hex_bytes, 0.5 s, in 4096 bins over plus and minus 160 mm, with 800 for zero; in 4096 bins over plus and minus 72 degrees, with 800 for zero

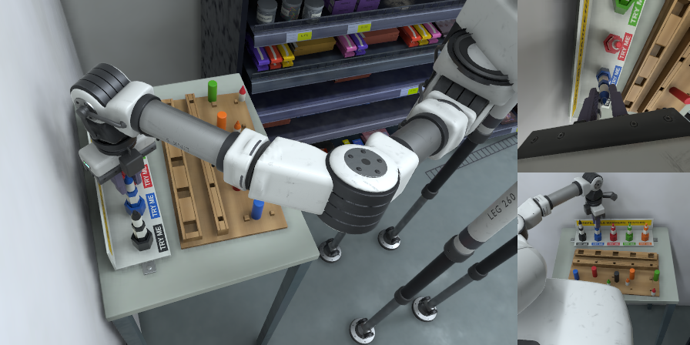R -167 662 416, 1 100 0, 70 0 72, 22. Base. Camera 776, 9 82 56, 99 -11 0

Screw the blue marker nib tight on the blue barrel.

8008038028007FF94DEC2800800800
